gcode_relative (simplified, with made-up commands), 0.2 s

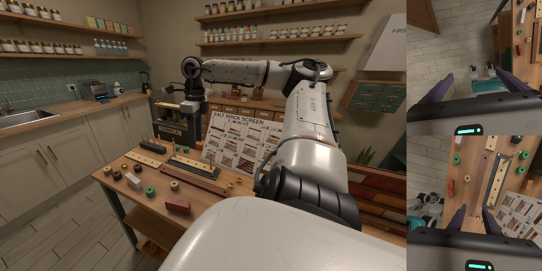R 343 -474 249, 0 0 -100, 11 -99 0, 47. L 363 85 492, 0 0 -100, 0 -100 0, 128. Base. Head -63 29. Camera 111 -81 525, 40 -78 -48, -89 -45 0

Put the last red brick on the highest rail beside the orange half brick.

T1 G91 G1 X1.8 Y29.9 Z-31.7 A-0.1 B0.0 C1.4 S47.4
